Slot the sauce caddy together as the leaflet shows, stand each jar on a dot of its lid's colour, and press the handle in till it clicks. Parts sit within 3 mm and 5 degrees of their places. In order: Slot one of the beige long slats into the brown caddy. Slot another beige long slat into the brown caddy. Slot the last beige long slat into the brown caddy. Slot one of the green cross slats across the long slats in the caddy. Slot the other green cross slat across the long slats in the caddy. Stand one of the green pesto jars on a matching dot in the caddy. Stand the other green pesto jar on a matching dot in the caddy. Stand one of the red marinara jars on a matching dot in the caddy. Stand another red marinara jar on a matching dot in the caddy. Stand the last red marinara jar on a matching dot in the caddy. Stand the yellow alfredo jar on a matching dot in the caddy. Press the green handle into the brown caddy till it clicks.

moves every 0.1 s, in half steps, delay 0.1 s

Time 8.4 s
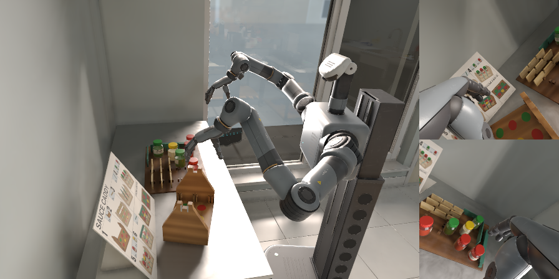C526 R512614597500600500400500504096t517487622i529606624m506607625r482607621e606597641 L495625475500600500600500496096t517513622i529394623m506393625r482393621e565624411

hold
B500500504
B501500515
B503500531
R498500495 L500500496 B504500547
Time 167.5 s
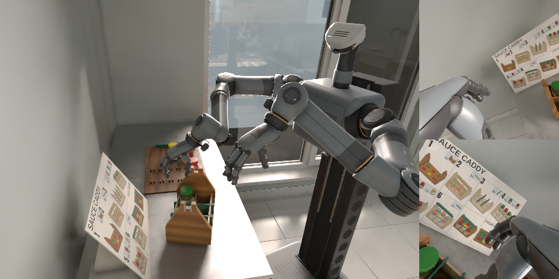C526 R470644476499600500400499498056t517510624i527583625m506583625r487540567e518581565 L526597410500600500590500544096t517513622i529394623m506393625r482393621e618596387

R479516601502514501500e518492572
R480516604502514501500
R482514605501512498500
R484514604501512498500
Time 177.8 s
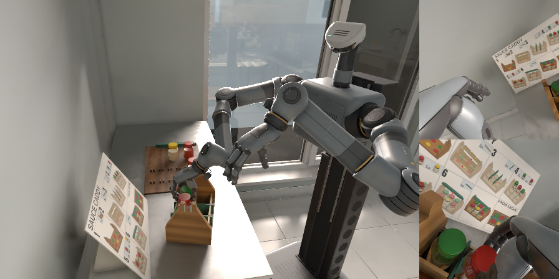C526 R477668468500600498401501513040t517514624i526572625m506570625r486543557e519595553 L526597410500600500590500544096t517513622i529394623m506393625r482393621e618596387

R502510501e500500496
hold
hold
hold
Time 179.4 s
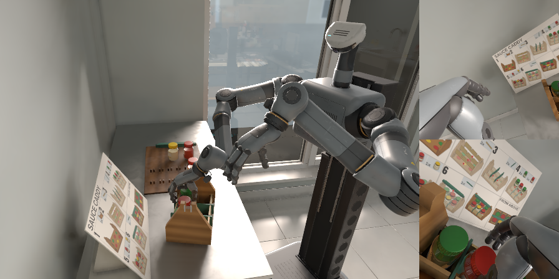C526 R477670468500600498401500513058t516508624i527583625m506583625r487540564e519596552 L526597410500600500590500544096t517513622i529394623m506393625r482393621e618596387

R500456500
R500432500
R499414502e493454512
R501402503
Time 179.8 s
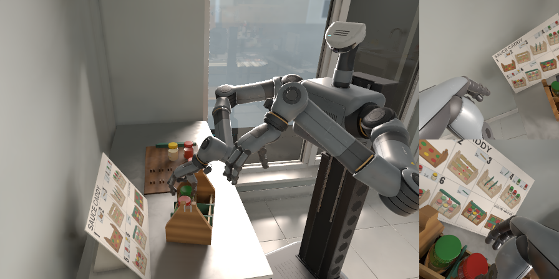C526 R477661468500600498401500513056t517510624i527583625m506583625r487540567e518593554 L526597410500600500590500544096t517513622i529394623m506393625r482393621e618596387

R501396507
R500402528500506500500
R498418553498512499500
R498454579497518501500e505474567
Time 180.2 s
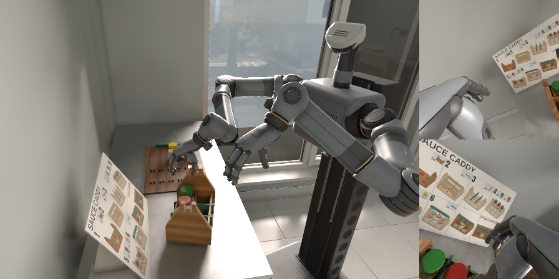C526 R477638472499600497401499516056t517510624i527583625m506583625r487540567e517583558 L526597410500600500590500544096t517513622i529394623m506393625r482393621e618596387

R497486598497524503500e513482574
R497512609497526503500e518494583
R497526609497524501500e524498581
R496530606497524501500
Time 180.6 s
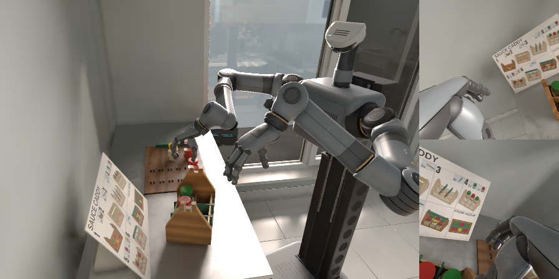C526 R476635493496600495405498532056t517510624i527583625m506583625r487540567e520579574 L526597410500600500590500544096t517513622i529394623m506393625r482393621e618596387

R497532604497524501500
R497530604497524503500
R499530605497524503500
R499530605497524503500
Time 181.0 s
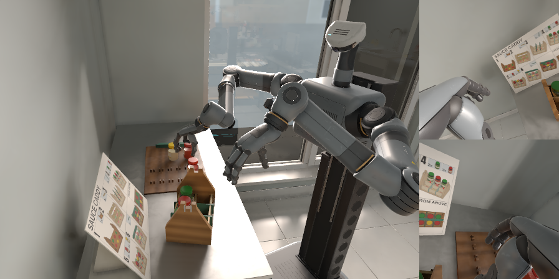C526 R475642515493600493413498549056t517510624i527583625m506583625r487540567e527579591 L526597410500600500590500544096t517513622i529394623m506393625r482393621e618596387

R497530604497524503500
R497528604497524503500
R498528602497524501500
R499530603497524501500
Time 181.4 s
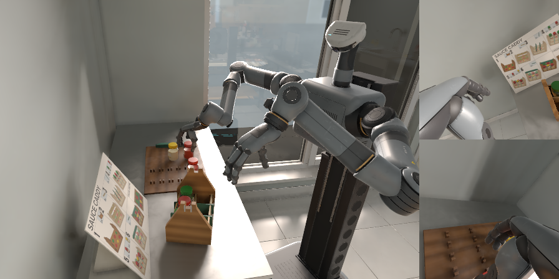C526 R475648538490599492423498564056t517510624i527583625m506583625r487540567e537576604 L526597410500600500590500544096t517513622i529394623m506393625r482393621e618596387

R497530604497524503500
R497528604497524503500
R499528605497524503500
R499528605497524503500
